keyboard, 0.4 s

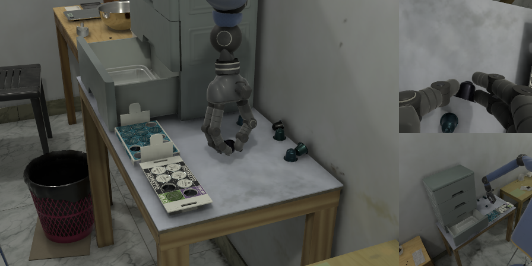R 78 649 1178, 6 97 -24, -88 -6 -46, 19, tips 0 -20 176, 15 19 177, -15 23 178. Base. Camera 695, 0 46 89, 100 0 0

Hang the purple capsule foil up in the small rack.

> a41 r4 s73 i7 e24 l3 x16 middle 0 -1 -1
